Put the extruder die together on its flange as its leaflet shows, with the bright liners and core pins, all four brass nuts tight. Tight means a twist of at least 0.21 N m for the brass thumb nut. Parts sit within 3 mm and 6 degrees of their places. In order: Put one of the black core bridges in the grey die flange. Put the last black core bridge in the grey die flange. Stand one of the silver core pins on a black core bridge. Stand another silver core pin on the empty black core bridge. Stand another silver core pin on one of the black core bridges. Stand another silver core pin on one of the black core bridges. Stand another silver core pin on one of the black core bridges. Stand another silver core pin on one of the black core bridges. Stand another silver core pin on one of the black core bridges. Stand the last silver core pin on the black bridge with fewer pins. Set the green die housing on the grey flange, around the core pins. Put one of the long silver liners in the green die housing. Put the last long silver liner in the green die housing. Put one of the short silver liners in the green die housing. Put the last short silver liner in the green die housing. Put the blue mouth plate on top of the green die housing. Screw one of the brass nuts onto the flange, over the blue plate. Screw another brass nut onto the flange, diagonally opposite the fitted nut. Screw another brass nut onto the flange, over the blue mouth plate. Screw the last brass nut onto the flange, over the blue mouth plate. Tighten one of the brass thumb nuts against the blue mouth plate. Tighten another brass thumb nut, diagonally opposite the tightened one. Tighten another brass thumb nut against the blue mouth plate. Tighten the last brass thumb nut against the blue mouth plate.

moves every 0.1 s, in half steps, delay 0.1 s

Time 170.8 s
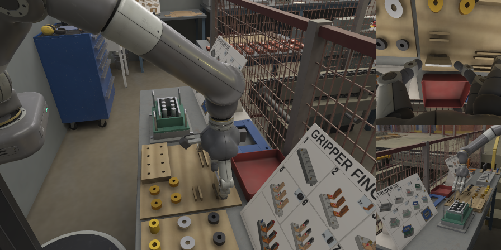C532 R516628381500600502486498599078t500448675i530625657m500549678r470622659e437503359

Rm500488500
Rt500505500i500498501m500493499r500502498
Rt500510499i500493506m500484497r500499500
Rt500517497i500493506m500473493r500496503
Rt500519496i500492506m500472492r500494505
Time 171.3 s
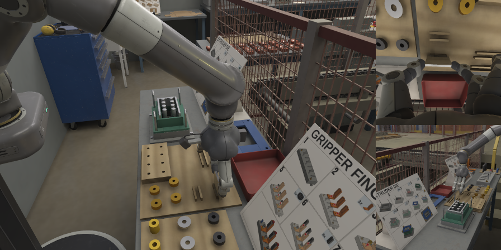C532 R516628381500600502486498599060t500457676i530621660m500540678r470618663e437503359

Rt500522495i500492506m500469491r500495504
Rt500521495i500492506m500470492r500496503
Ri500492505
Ri500492505m500471492r500497502
R500494500t500519496i500492505
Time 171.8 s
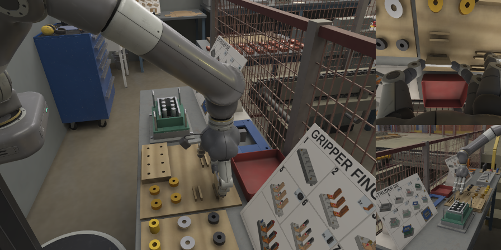C532 R516628381500600502486498599059t500458676i530608669m500540678r470610669e437503359

R500474500i500492505
R498452504500502500500i500492504m500472493r500499501
R487448523501512498500
R477456546501526498500
R466464570498540499500i500497501
